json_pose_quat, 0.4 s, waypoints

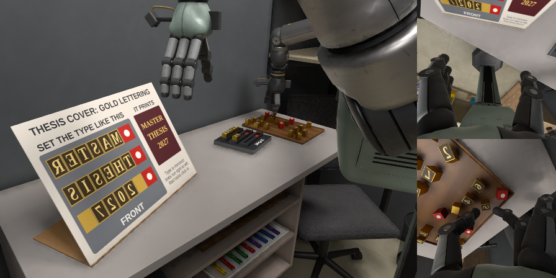R 377 -725 904, 2 -6 -100, 38 -92 6, 23, tips 0 -21 145, 23 95 136, 0 20 147, -23 101 130. L 408 51 1179, 0 0 -100, 0 -100 0, 126, tips 0 76 145, 23 -74 147, 0 -74 147, -23 -74 147. Base. Camera 147 613 1316, 35 -85 -39, -92 -38 1
{"right": {"position": [0.377, -0.725, 0.904], "rotation": [0.029, 0.981, 0.192, 0.002], "gripper": 0.023, "thumb": [0.000, -0.021, 0.145], "index": [0.023, 0.095, 0.136], "middle": [0.000, 0.020, 0.147], "ring": [-0.023, 0.101, 0.130]}, "left": {"position": [0.408, 0.051, 1.179], "rotation": [0.001, -1.000, 0.000, 0.001], "gripper": 0.126, "thumb": [0.000, 0.076, 0.145], "index": [0.023, -0.074, 0.147], "middle": [0.000, -0.074, 0.147], "ring": [-0.023, -0.074, 0.147]}, "base": [0.000, 0.000, 0.000]}

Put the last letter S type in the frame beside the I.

{"right": {"position": [0.377, -0.725, 0.884], "rotation": [0.031, 0.978, 0.205, 0.002], "thumb": [0.000, -0.020, 0.144], "index": [0.023, 0.098, 0.132], "middle": [0.000, 0.019, 0.147], "ring": [-0.023, 0.103, 0.129]}, "left": {"rotation": [0.000, -1.000, 0.000, 0.001]}}
